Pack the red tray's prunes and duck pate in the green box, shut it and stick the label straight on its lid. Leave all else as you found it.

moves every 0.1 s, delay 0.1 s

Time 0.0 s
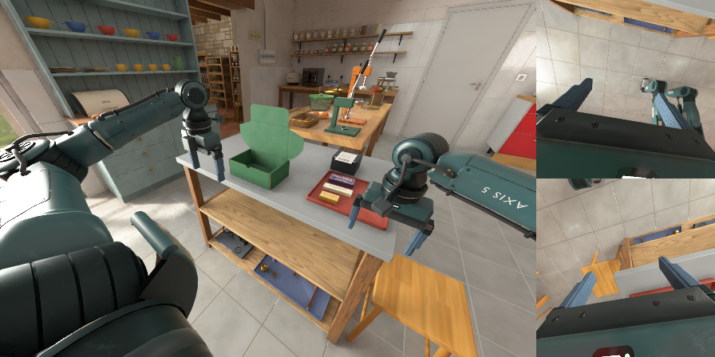C531 R565581321500600500421500561110e601537255 L456566367500600499578499438110e402534321 E538532

hold
B500501500
B501503500
B502506501
B504509502
B505511502
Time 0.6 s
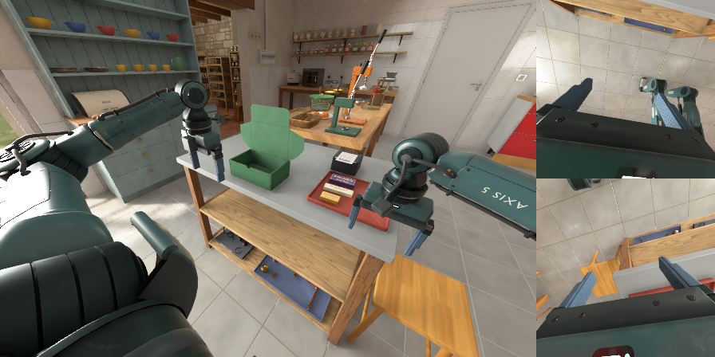C531 R565581321500600500421500561110e601537256 L456566367500600499578500438110e402534321 E538532

B506514502
B507517502
B508520503
B508522503
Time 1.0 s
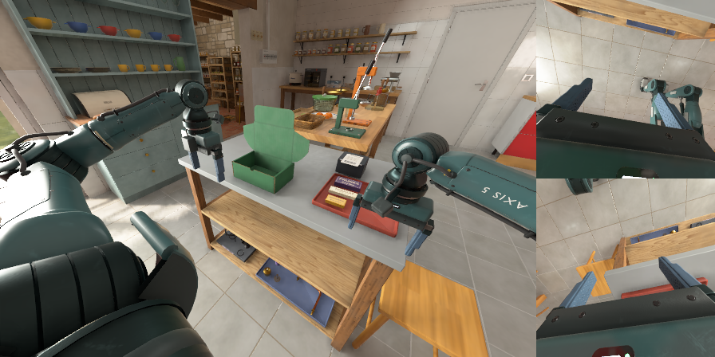C531 R565581321500600500421500561110e601537256 L456565367500600499578500438110e402534321 E538532

B509524503
B510526504
B511528505
B512530505
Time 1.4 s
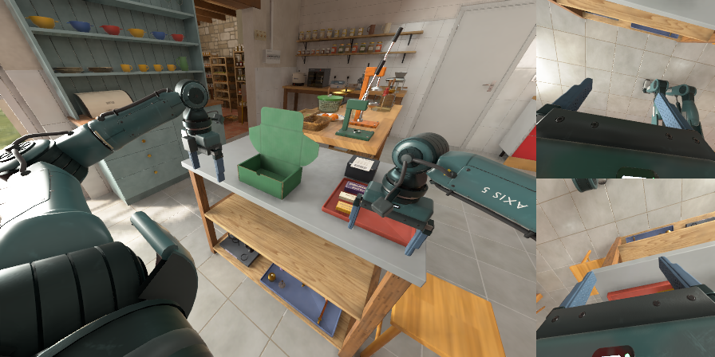C531 R565581321500600500421500561110e601537256 L456566367500600499578500438110e402534321 E538532

B513532504
B514534504
B514535505
B514536506
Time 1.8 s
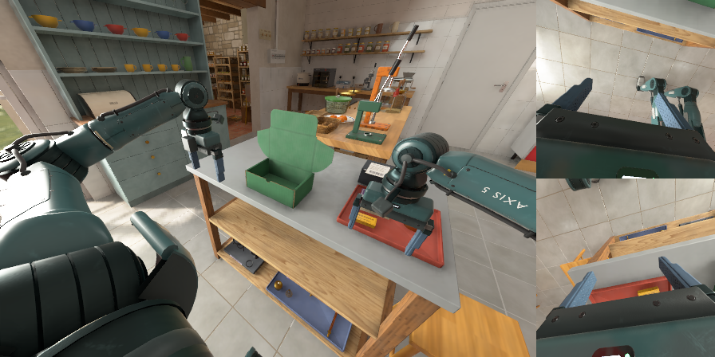C531 R565581321500600500421500561110e601537256 L456566367500600499578500438110e402534321 E538532

B514537506
B515538505
B515539505
B515539506
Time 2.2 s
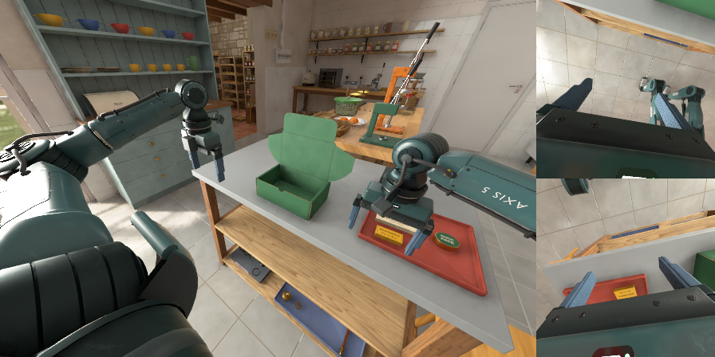C531 R565581321500600500421500561110e601537255 L456566367500600499578500438110e402534321 E538532

B515539506
B516539506
B516539506
B515538506
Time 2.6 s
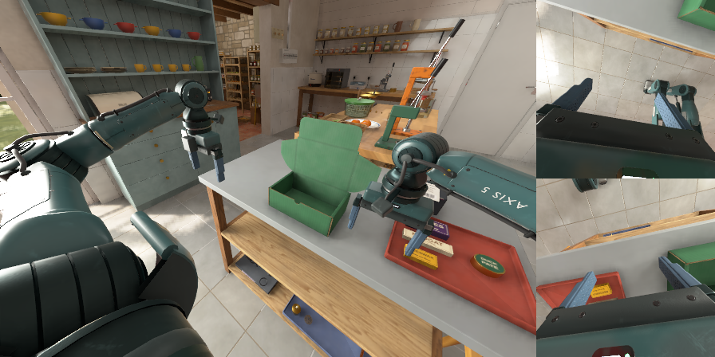C531 R565581321500600500421500561110e601537256 L456566367500600499578500438110e402534321 E538532

B514538505
B514537505
B514536505
B514534505
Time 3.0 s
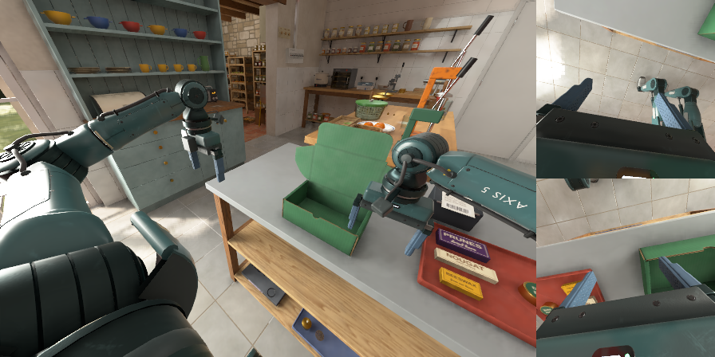C531 R565581321500600500421500561110e601537256 L456566367500600499578499438110e402534321 E538532

B513533505
B512531505
B512530504
B511528504
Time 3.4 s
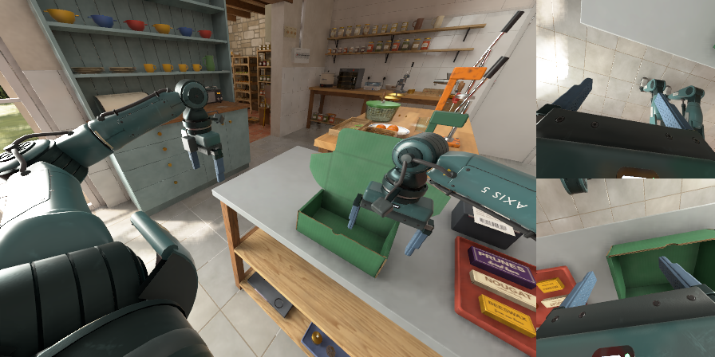C531 R565581321500600500421500561110e601537255 L456566367500600499578499438110e402534321 E538532

B510525504
B509523503
B508521503
B507518503
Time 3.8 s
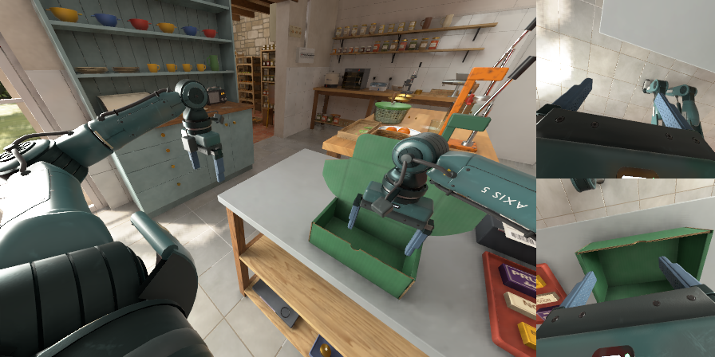C531 R565581321500600500421500561110e601537255 L456566367500600499578499438110e402534321 E538532

B506515502
B505513502
B504510502
B503507501
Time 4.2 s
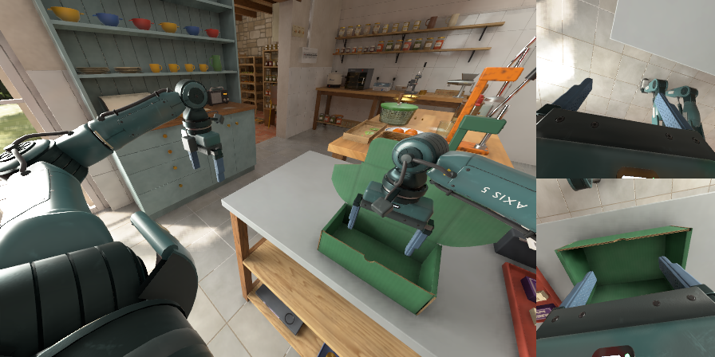C531 R565581321500600500421500561110e601537255 L456566367500600499578500438110e402534321 E538532

B502505500
hold
hold
hold
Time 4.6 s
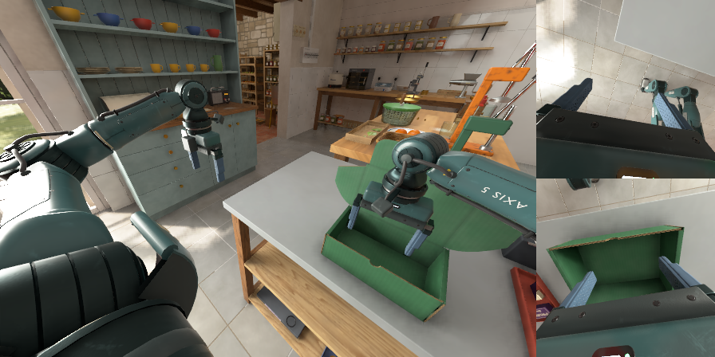C531 R565581321500600500421500561110e601537255 L456566367500600499578499438110e402534321 E538532

E498500
E484501
E457503
E424505
